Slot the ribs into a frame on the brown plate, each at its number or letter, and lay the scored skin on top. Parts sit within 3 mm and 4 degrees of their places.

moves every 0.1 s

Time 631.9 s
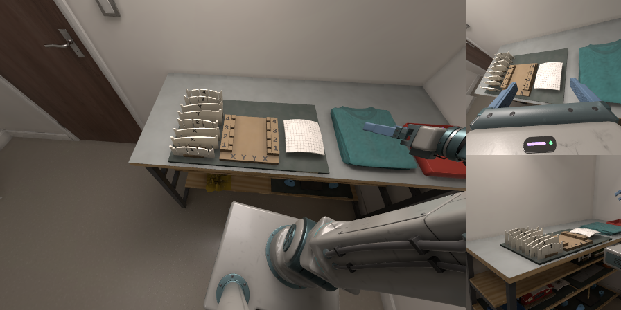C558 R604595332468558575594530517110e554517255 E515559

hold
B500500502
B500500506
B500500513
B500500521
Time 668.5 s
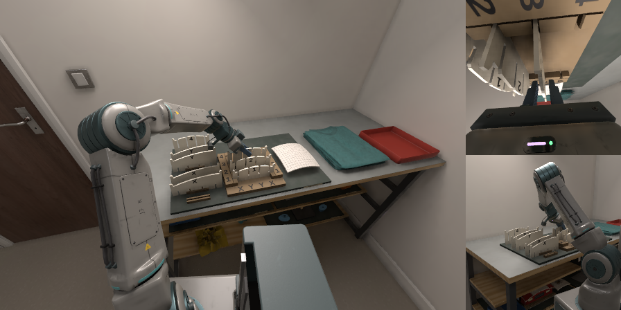C539 R520623408565575517475500597022e446547325 E407539

R498457501
R495449502
R486450506
R473457512
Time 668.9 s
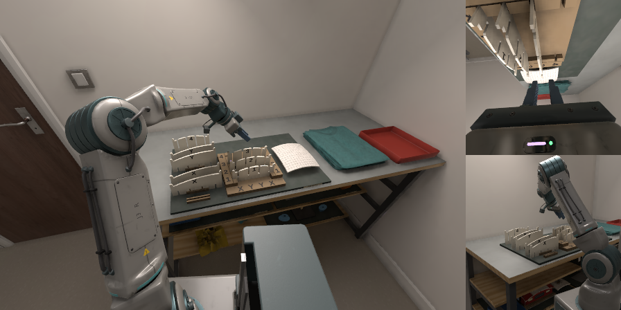C539 R516603409564575517475500597022e448542319 E407539

R460471518499500501500e494502501
R451486522
R449496523500500501500
R447502524500500501500
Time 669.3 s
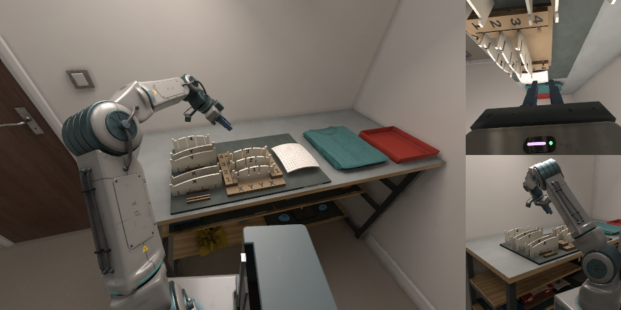C539 R499598417563576516475500597022e443545321 E407539

R448502523
R447502523500500502500
R447502523
R448502523
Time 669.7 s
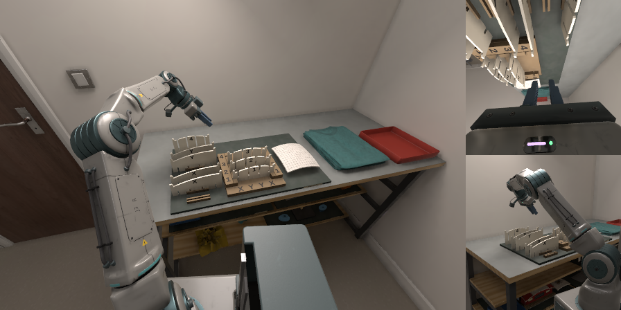C539 R474598427562577516475500597022e437553329 E407539

R449506523499500501500
R451512522
R459522519500500501500
R468534515500499501500
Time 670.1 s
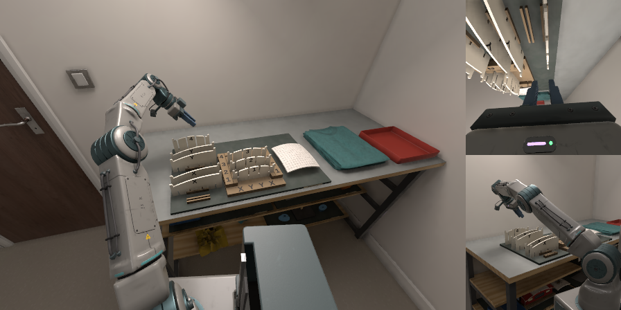C539 R455605435561578515476500597022e433568339 E407539

R480542509
R490546504500500501500
R496545501
R499541500
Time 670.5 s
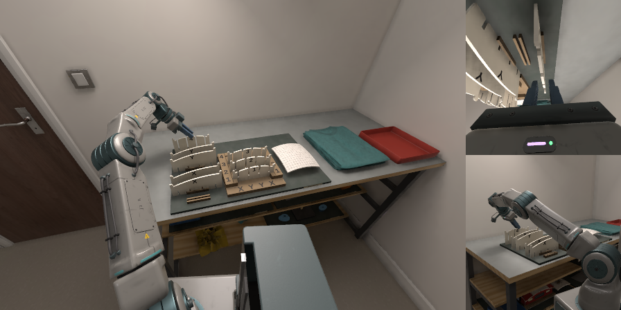C539 R451621437560578515475500597022e428575341 E407539

R500533500
R500523500
R500512500
R500505499
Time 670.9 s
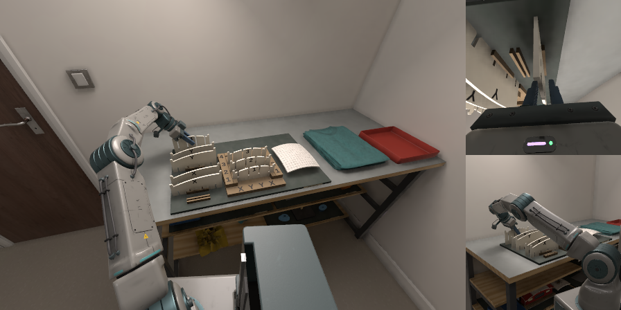C539 R451632437560578515475500597022e426577341 E407539

hold
hold
hold
R501500500500500500478
hold
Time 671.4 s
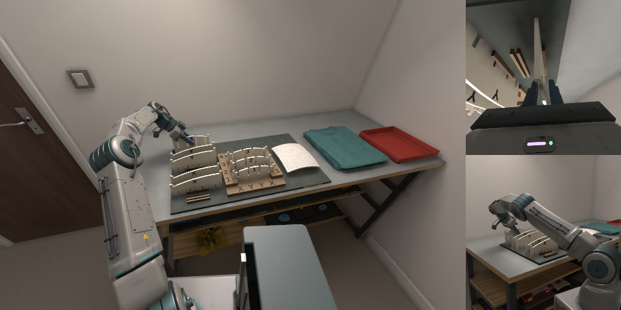C539 R451632437560578515475500597014e426577341 E407539

hold
hold
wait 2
R500496500
R500491500
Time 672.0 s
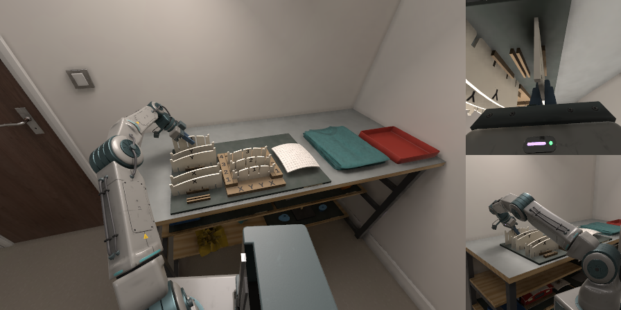C539 R452632437560578515475500597005e426577341 E407539

R500482500
R500472500
R503461499
R508453498
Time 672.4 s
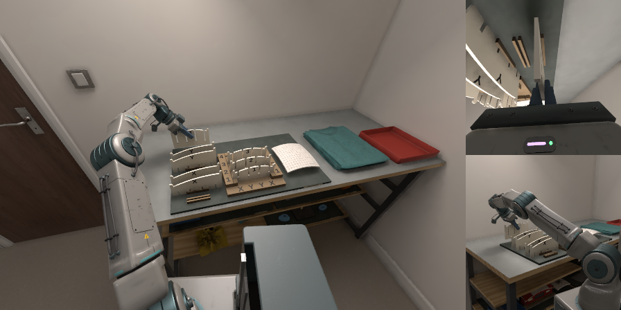C539 R452621437560578516475500597005e428574340 E407539

R519454495
R533461492
R544472488
R551483486
